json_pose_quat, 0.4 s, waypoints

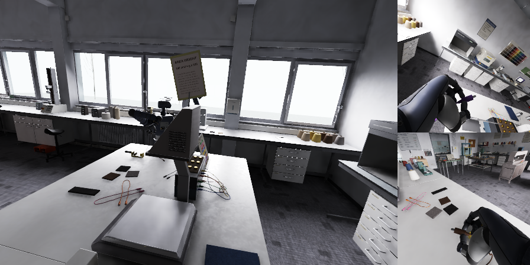R 557 -291 262, 60 -5 -80, -10 -99 -2, 2, tips 17 34 106, 20 56 108, 6 45 63, -10 43 56, -22 42 51. L 389 373 673, 82 -44 -38, -43 -90 10, 1, tips 17 -35 106, 18 -57 108, 6 -45 62, -10 -43 56, -22 -42 51. Base. Camera 2285 -740 761, -83 50 -25, 50 86 7
{"right": {"position": [0.557, -0.291, 0.262], "rotation": [0.009, 0.947, -0.051, 0.316], "gripper": 0.002, "thumb": [0.017, 0.034, 0.106], "index": [0.020, 0.056, 0.108], "middle": [0.006, 0.045, 0.063], "ring": [-0.010, 0.043, 0.056], "little": [-0.022, 0.042, 0.051]}, "left": {"position": [0.389, 0.373, 0.673], "rotation": [0.166, 0.816, -0.156, 0.532], "gripper": 0.001, "thumb": [0.017, -0.035, 0.106], "index": [0.018, -0.057, 0.108], "middle": [0.006, -0.045, 0.062], "ring": [-0.010, -0.043, 0.056], "little": [-0.022, -0.042, 0.051]}, "base": [0.000, 0.000, 0.000]}

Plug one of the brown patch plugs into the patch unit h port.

{"right": {"position": [0.489, -0.305, 0.349], "rotation": [-0.054, 0.926, 0.051, 0.371], "gripper": 0.000, "thumb": [0.018, 0.042, 0.102], "index": [0.021, 0.048, 0.103]}, "left": {"position": [0.389, 0.372, 0.673], "rotation": [0.165, 0.816, -0.155, 0.532], "gripper": 0.000, "thumb": [0.019, -0.043, 0.102], "index": [0.020, -0.049, 0.103], "ring": [-0.011, -0.044, 0.055], "little": [-0.021, -0.041, 0.051]}}
